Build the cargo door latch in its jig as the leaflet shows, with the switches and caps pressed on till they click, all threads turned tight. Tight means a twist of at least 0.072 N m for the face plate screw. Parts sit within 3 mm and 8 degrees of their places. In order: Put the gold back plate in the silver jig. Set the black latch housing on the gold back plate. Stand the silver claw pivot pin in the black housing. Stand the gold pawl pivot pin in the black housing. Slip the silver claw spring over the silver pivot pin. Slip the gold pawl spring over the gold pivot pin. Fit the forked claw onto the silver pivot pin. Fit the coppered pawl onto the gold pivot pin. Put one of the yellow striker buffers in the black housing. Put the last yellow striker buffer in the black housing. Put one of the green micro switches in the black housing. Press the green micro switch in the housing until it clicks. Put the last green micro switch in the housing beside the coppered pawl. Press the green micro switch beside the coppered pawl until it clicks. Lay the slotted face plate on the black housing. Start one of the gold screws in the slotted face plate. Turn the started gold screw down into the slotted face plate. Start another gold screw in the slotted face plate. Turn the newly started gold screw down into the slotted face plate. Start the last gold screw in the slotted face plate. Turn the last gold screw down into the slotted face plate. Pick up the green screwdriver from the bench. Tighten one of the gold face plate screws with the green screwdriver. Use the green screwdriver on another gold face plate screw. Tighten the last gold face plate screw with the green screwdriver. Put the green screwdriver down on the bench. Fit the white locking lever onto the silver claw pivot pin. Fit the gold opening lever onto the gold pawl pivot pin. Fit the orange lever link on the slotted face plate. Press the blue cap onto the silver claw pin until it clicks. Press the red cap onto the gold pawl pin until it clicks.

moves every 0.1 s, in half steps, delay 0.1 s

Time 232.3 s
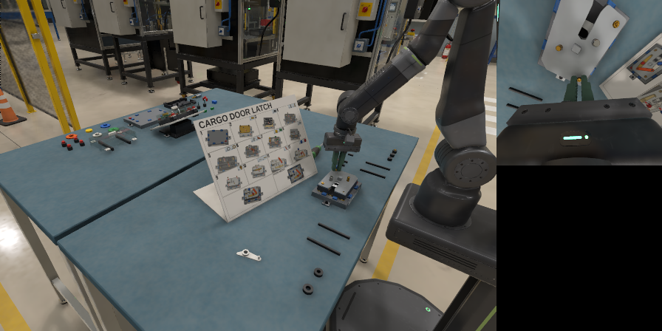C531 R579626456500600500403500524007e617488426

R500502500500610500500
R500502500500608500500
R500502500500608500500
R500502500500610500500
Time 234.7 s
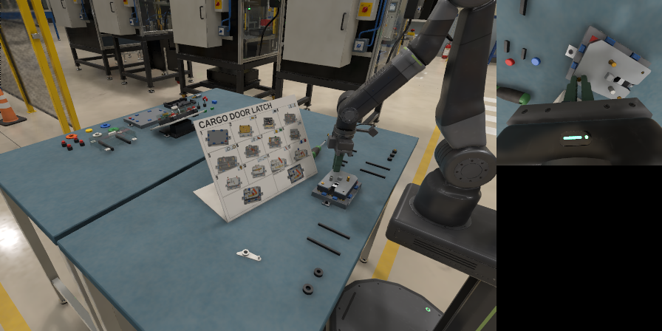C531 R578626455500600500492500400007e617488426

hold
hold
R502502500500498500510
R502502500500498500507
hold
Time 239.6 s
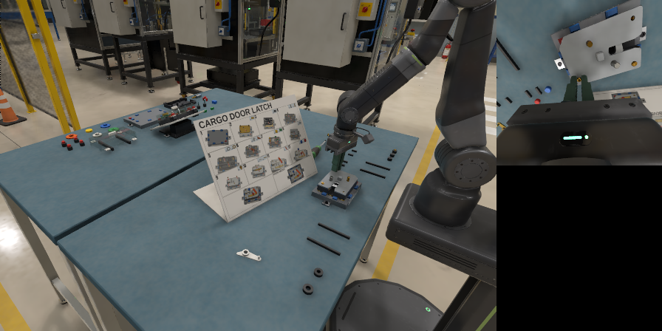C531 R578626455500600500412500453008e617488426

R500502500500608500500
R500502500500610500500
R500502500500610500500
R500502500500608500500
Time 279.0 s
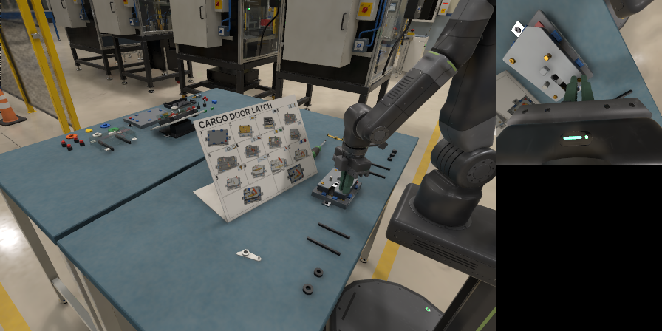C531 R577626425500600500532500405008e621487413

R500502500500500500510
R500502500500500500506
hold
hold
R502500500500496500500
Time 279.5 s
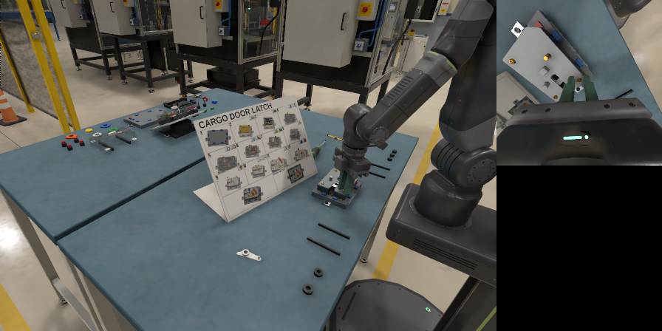C531 R576626425500600500532500405018e620487413

R502498502500462502500
R502498502500418502500
R502498500500396500500
R500498500500392498500
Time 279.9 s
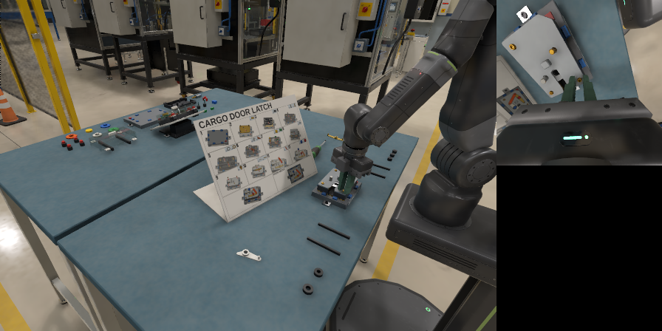C531 R577626425500600500559500420014e621487413

R500500500500392500500
R502500500500392500500
R502500500500390500500
R500500500500390500500
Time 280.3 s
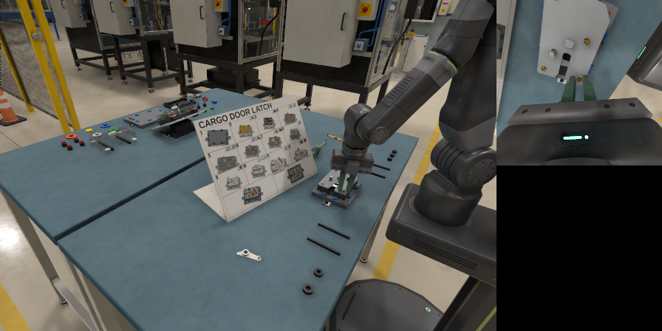C531 R577626425500600500600500500014e621487413

R500500502500392500500
R502498500500392500500
R502498500500392500500
R502500500500390500500
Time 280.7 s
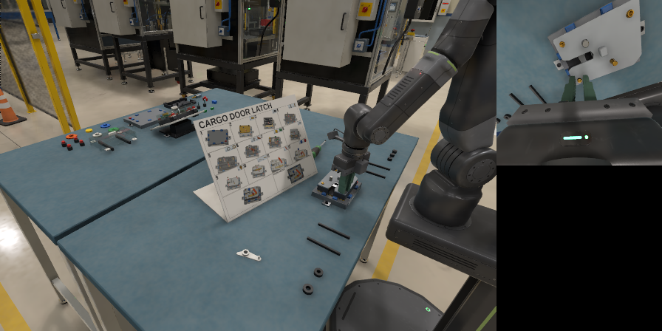C531 R577626424500600500567500574014e621487413

R500500502500390498500
R500500502500392498500
R500500500500392500500
R502500500500392500500
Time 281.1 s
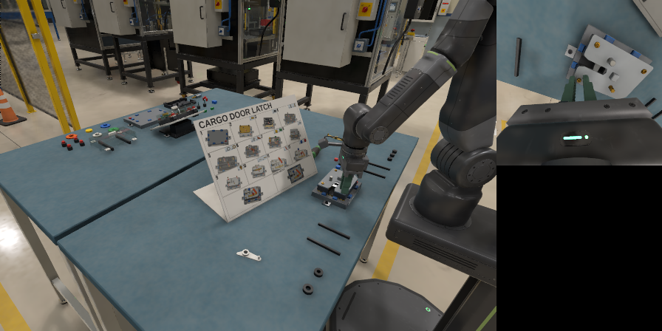C531 R576626425500600500491500600014e620487413

R502498500500390500500
R502498500500390500500
R500500500500392500500
R500500500500392500500
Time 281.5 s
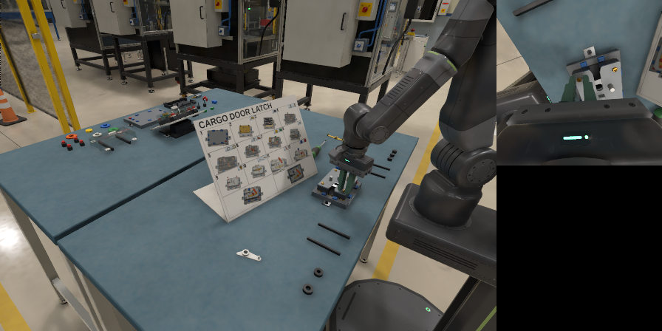C531 R577626425500600500420500560014e621487413

R500500500500390500500
R502500502500390500500
R502500502500392500500
R502500500500392500500
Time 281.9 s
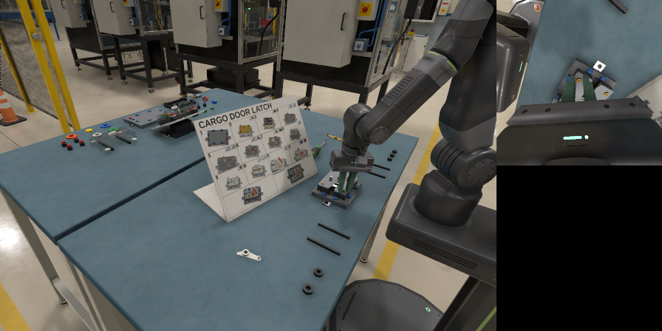C531 R577626425500600500400500491014e621487413

R502498500500392500500
R500498500498392500500
R500500500498390500500
R500500500500394500500
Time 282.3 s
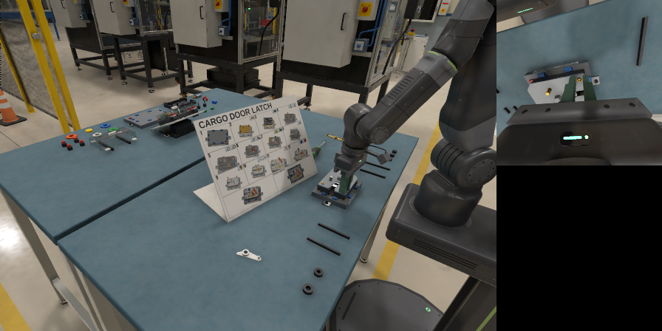C531 R577626425500600500448500415014e621487413

R502500500500428502500
R502500500500472502500
R502500502500496500500
R500498502500500500486
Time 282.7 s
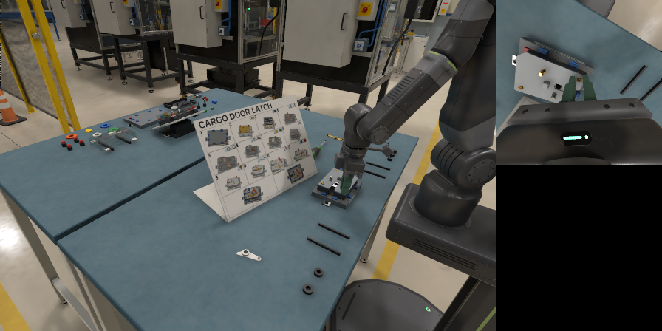C531 R577626424500600500488500401014e621487413

hold
R502500500
hold
hold
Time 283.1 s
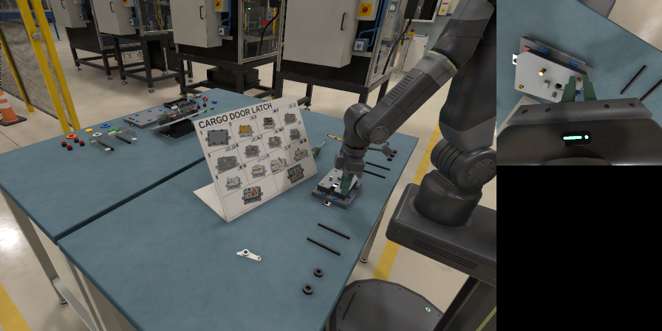C531 R577626425500600500488500401008e621487413

hold
R502500500500504500500
R502500500500538500500
R502502500500582500500
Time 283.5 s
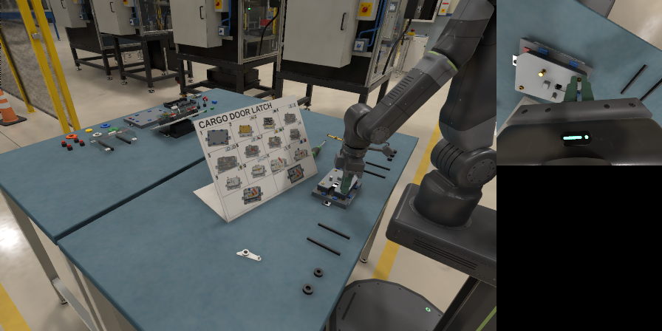C531 R577626425500600500476500403008e621487413

R502502500500604500500
R500502500500608500500
R500502500500608500500
R500502500498608500500
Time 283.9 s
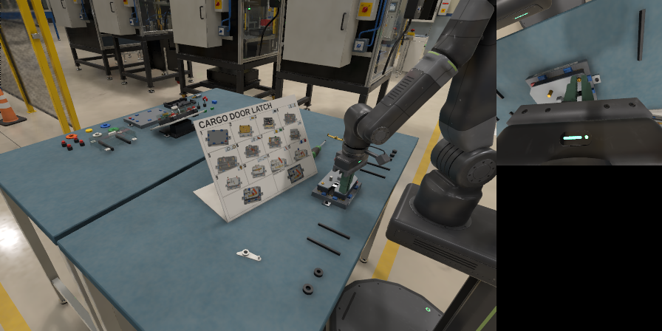C531 R577626425500600500419500441008e621487413

R500502500498610500500
R500502500500610500500
R500502500500608500500
R500502500500608500500
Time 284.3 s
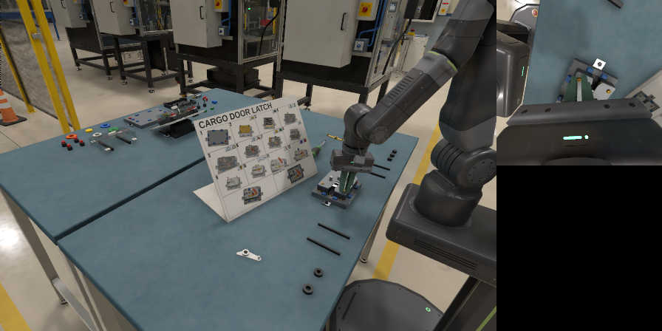C531 R577626425500600500405500530008e621487413

R500502500500610500500
R500502500500610500500
R500502500500610500500
R500502500500610500500
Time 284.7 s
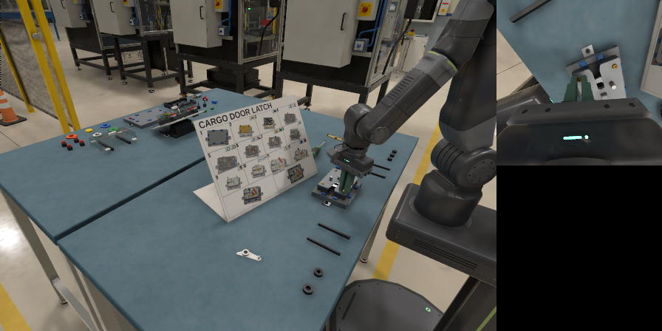C531 R577626425500600500449500586008e621487413

R500502500500608500500
R500502500500608500500
R500502500500610502500
R500502502500610502500
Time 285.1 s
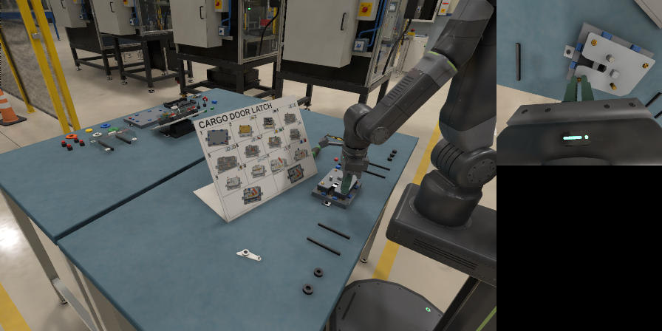C531 R577626425500600500530500596008e621487413

R500502502500608500500
R500502502500608500500
R500502502500610500500
R500502502500610500500
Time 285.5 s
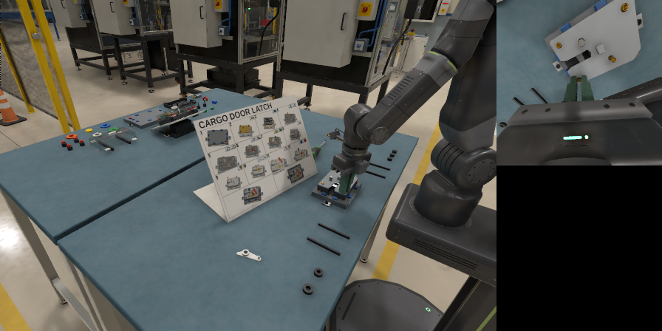C531 R577626424500600500595500533008e620487413

R500502502500608500500
R500502502500608500500
R500502502500610500500
R500502502502610500500
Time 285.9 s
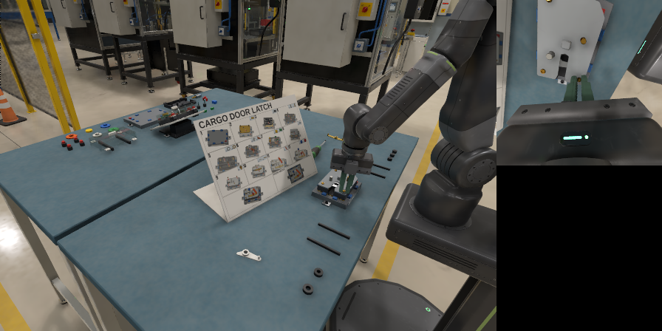C531 R577626424500600500588499452008e620487413

R500502502502610500500
R500502502500606502500
R500502502500572502500
R500502502500528500500
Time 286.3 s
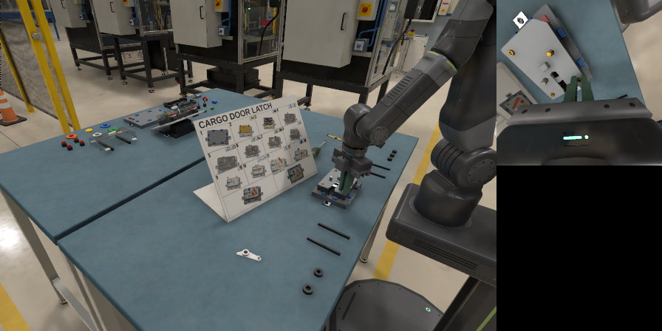C531 R577626425500600500538500408008e620487413

hold
hold
R500500500500500500500
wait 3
R500500502500500500510
R500500502500500500506
hold
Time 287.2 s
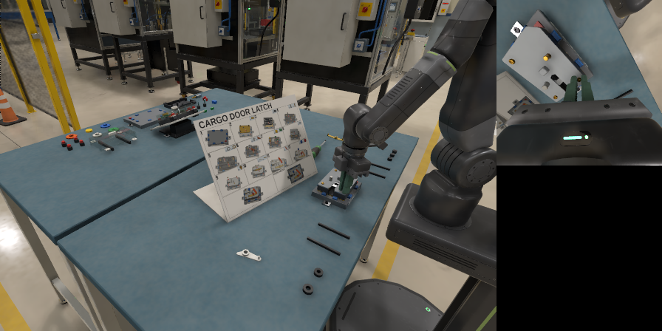C531 R577626425500600500532500405008e620487413

hold
R502500500500488500500
R502500500500448500500
R502500500500410502500
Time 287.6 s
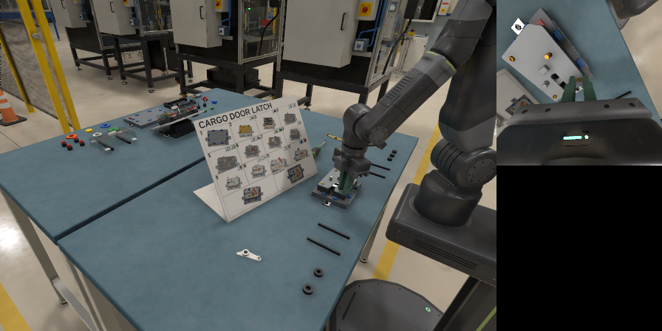C531 R577626425500600500548500412014e620487413

R502498500500394502500
R502498500500392500500
R500500500500392500500
R500500500500392500500
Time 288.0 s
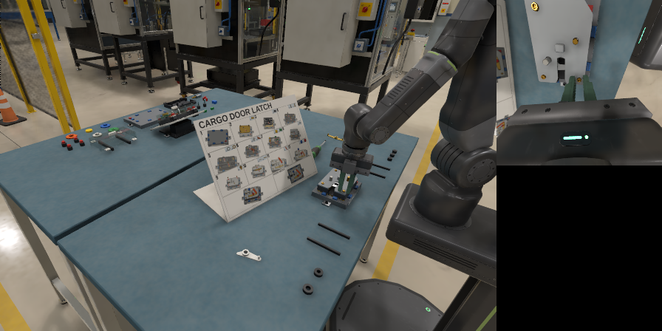C531 R577626425500600500597500475014e621487413

R502500500500390500500
R502500500500390500500
R500500502500392500500
R500500502500392500500
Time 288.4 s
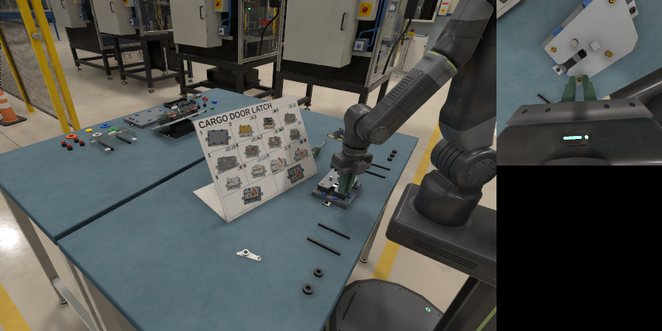C531 R577626425500600500583500555014e620487413

R502498500500392500500
R502498500500390500500
R502500500500390500500
R500500500500392500500
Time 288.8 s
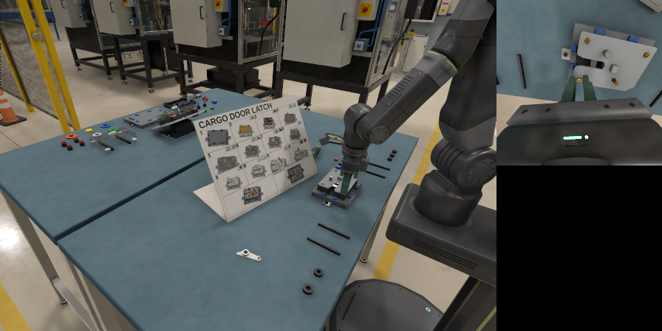C531 R577626425500600500525500597014e621487413

R500500500500392500500
R502500500500392500500
R502500502500390500500
R500498502500390500500
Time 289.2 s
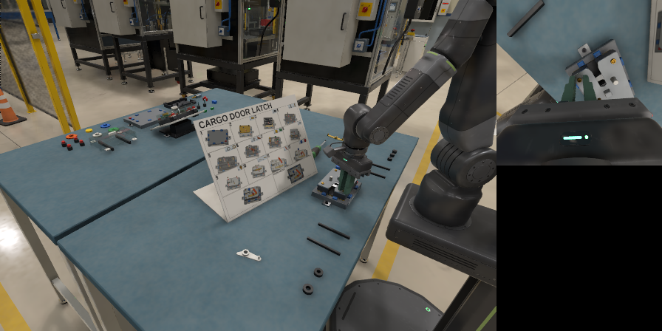C531 R577626425500600500437500578014e620487413

R500498500500392500500
R502500500500392502500
R502500500500392502500
R502500500500390500500
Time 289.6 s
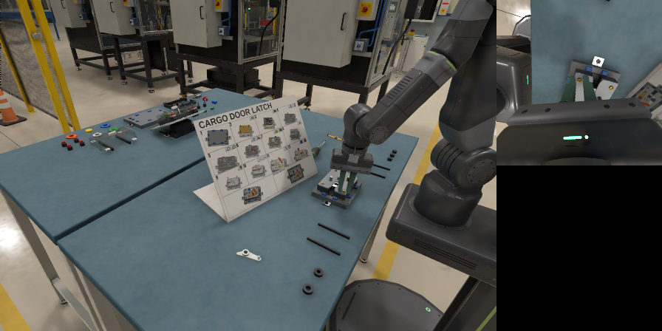C531 R577626425500600500400500506014e621487413

R500500500500390500500
R500500502500392500500
R502498502500392500500
R502498500500392500500
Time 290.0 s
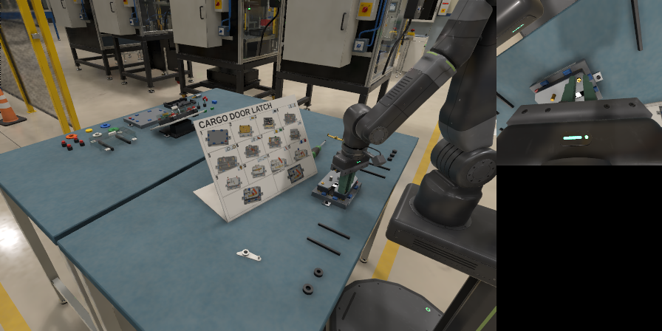C531 R577626425500600500421500438014e620487413

R500500500500390502500
R500500500500402502500
R502500500500442500500
hold
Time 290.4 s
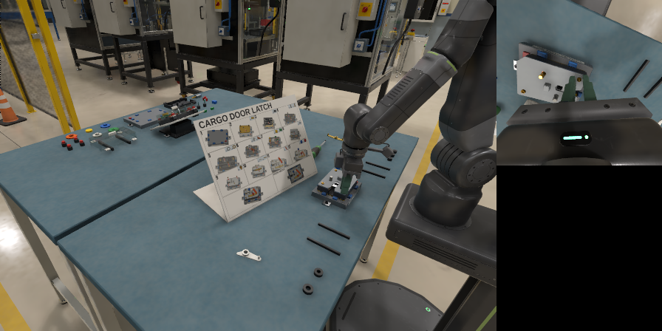C531 R577626425500600500484500401014e621487413

R500500500500498500500
R500500500500500500486
hold
hold
hold
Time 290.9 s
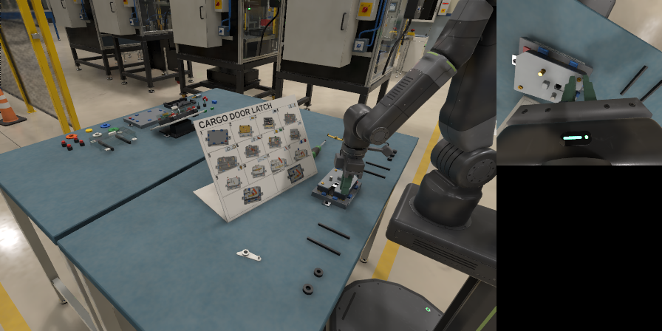C531 R576626424500600500488500401012e620487413

hold
hold
R502498500500510500500
R502500500500552500500
R502500500500590500500
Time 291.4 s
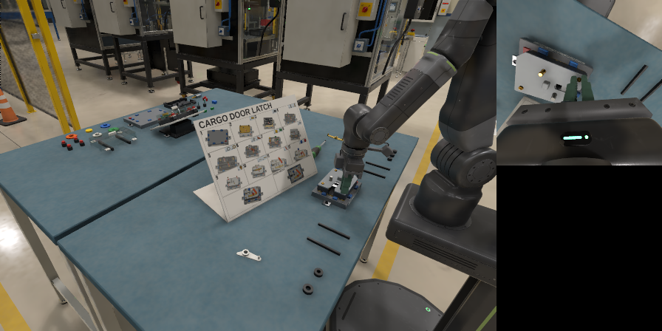C531 R576626424500600500485500401008e620487413

R502500500500606500500
R502500500500608500500
R502500500500608500500
R502500500500610500500
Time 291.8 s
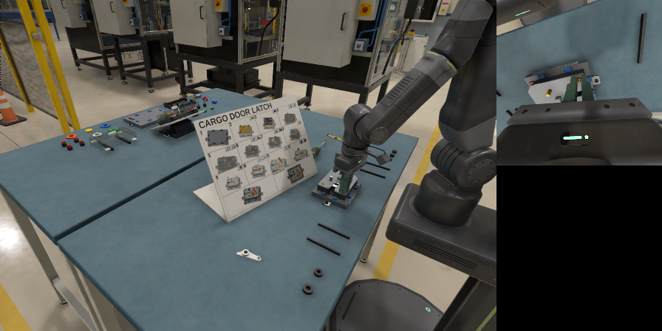C531 R577626425500600500416500446008e620487413

R500500500500610500500
R500500500500608500500
R500500500500608500500
R500500500500608500500
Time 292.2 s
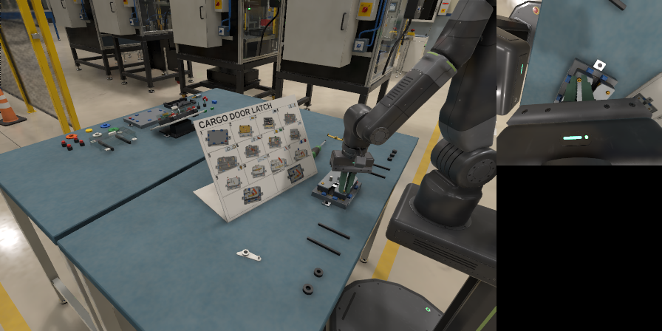C531 R577626425500600500401500516008e620487413

R500500500500610500500
R500500500500610502500
R500500500500608502500
R500500500500608500500
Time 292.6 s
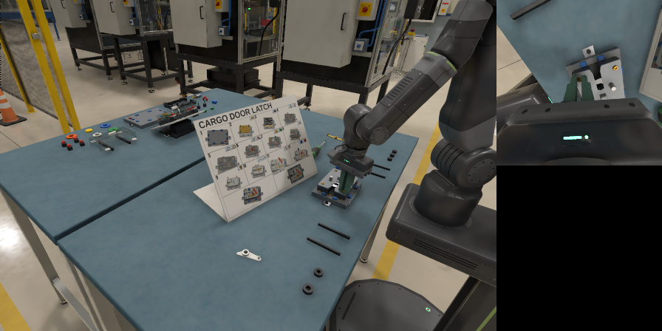C531 R577626425500600500455500589008e620487413

R500500500500608500500
R500500502500610500500
R500500502500610500500
R500500502500608502500
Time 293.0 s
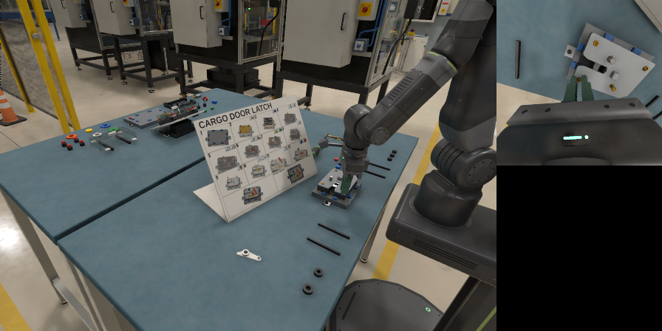C531 R577626424500600500536500593008e620487413

R500500502500608502500
R500500502500610500500
R500500502500610500500
R500500502500608500500
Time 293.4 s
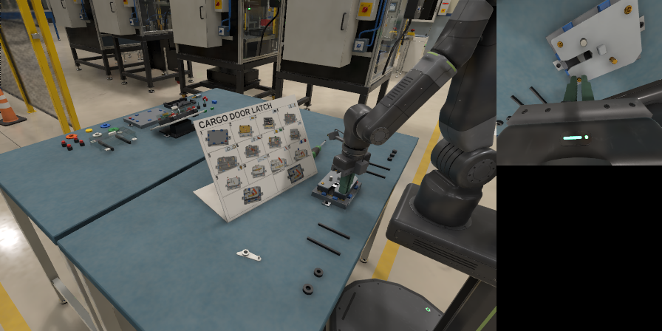C531 R577626424500600500589500546008e620487413

R500500502500608500500
R502500502500610500500
R502500502502610500500
R502500502502608500500
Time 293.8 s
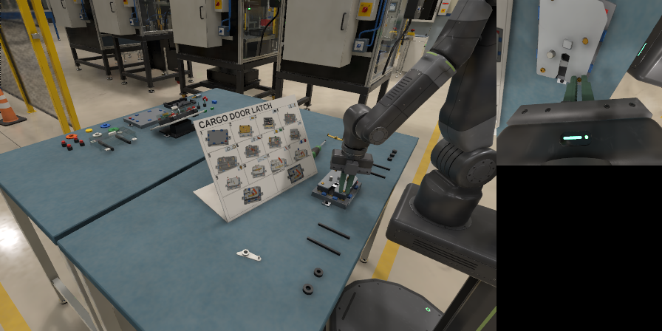C531 R577626424500600500589500455008e620487413

R502500502500608500500
R502500502500598500500
R502500502500558500500
hold
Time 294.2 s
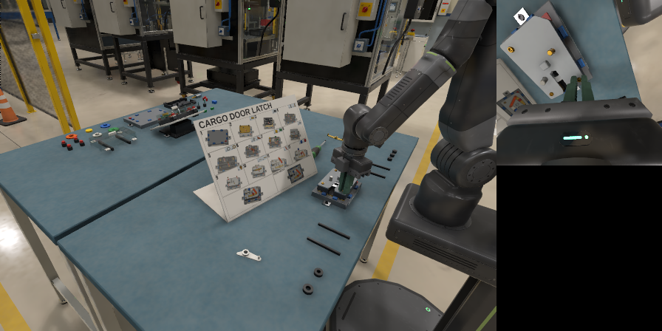C531 R576626424500600500536500407008e620487413

R502500502502502500500
hold
R502500502500500500500
hold
